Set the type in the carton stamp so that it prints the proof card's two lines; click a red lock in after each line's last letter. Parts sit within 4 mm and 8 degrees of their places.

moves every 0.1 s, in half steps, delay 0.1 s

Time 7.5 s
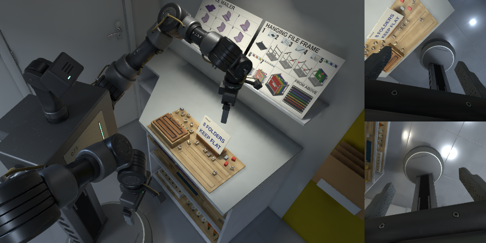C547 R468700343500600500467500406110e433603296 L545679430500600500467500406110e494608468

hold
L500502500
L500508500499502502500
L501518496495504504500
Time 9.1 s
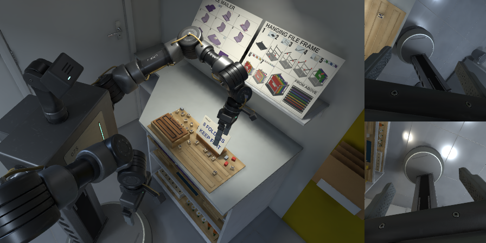C547 R468700343500600500467500406110e433602296 L542715421474589463452455425110e512647491

L488572511462498506500e489610582
L492566523463492502500e473606583
L494562534465488498500e460594589
L495558550469484496500e445588586
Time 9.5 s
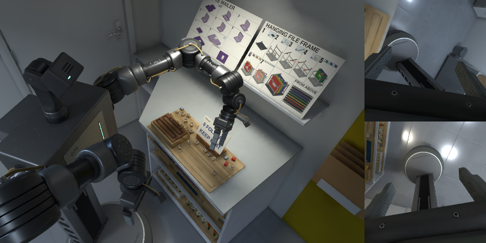C547 R468700343500600500467500406110e433603296 L540730424473576441455436437110e507667507

L495554564472480495500e434580588
L497550580478476493500e422568587
L491546595484472492500e411550590
L487542609491470489500e400532587
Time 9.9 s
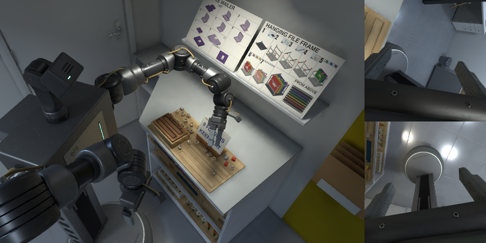C547 R468700343500600500467500406110e433603296 L539741438485565426461427444110e493681525

L480536619497470491500e399510579
L475532628504470491500e397492571
L468524630509470494500e397474561
L460522632516470498500e401460551
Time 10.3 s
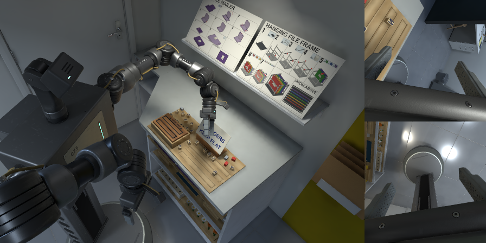C547 R468700343500600500467500406110e433603296 L536748462505565424469429437110e472680540

Re500500500 L451518634521468504500e408444540
L441518634527466511500e416428528
L430518633531466518500e427420519
L423514629532464524500e440418508
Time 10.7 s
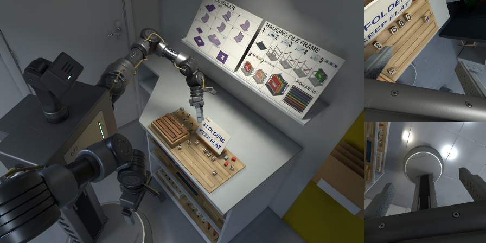C547 R468700343500600500467500406110e433603296 L526752489518576438487439422110e455667546

L419510624533462529500e452416499
L418504616533462529500e465414491
L420498608533464529500e476416486
L424490599533466527500e485420480
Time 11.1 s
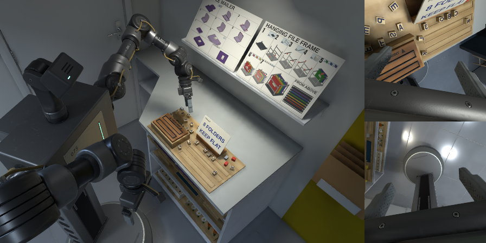C547 R468700343500600500467500406110e433603296 L510753514516591461519459411110e447650545

L432484587530468523500e491428477
L440480575528472519500e495434475
L448476566527476518500e500442476
L456476555523480516500e504450476
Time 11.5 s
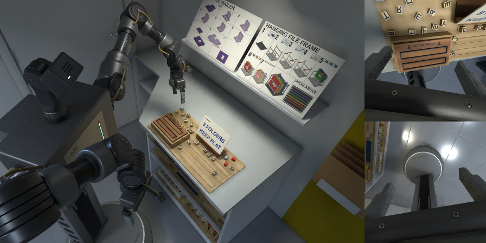C547 R468700343500600500467500406110e433603296 L497750531507598484542482411110e446637540

L465478544519484511500e504458479
L472480534516488508500e505466482
L478484526513492506500e506474484
L487490515509494504500
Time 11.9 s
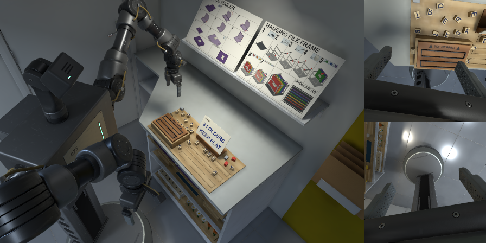C547 R468700343500600500467500406110e433603296 L491745539501600497552497415110e446630537

L493494510
hold
hold
hold
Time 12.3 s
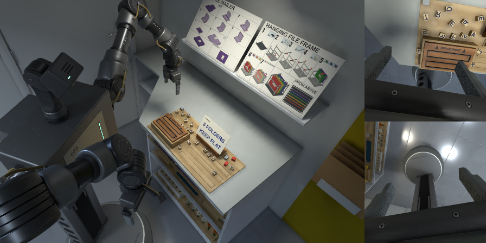C547 R468700343500600500467500406110e433603296 L490744541500600500554500416110e446628536

L499512497500500500465
L499530497500500500460
L499568497499500502460
L500602500500500500460
